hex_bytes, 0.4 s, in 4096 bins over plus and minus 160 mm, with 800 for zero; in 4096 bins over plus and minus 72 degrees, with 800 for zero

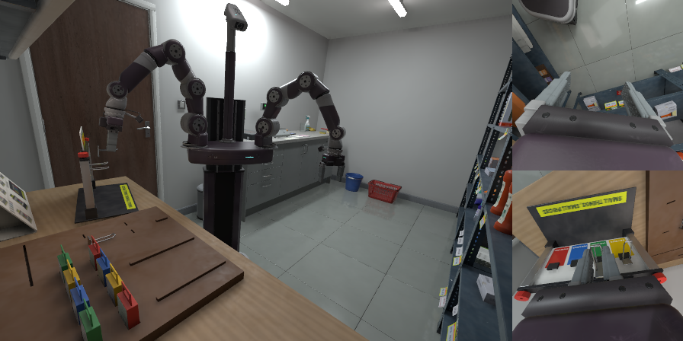R -562 205 901, -13 98 -13, 60 -3 -80, 21. L 381 323 1061, 0 100 0, 95 0 31, 94. Base. Camera 438, 2 28 96, 100 -7 0

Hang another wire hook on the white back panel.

7814C894F81184282EFFF8057FD7FD800800800000800800800
